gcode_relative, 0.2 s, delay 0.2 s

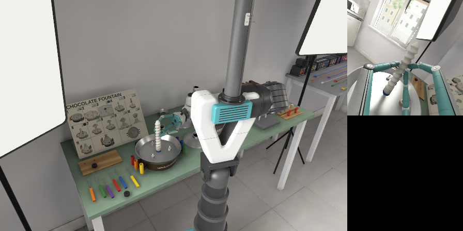R 341 177 173, -56 83 -3, 83 56 2, 23, tips 0 -24 199, 10 10 197, -11 9 197. Base. Camera -665 384 907, 82 -24 -52, -28 -96 1

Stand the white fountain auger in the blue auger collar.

G91 G1 X0.0 Y0.0 Z0.0 A0.0 B0.0 C0.0 S28.1
M100 (thumb) 0.0 -1.2 0.0
M100 (index) 2.0 1.3 -0.1
M100 (middle) -1.0 0.4 0.0
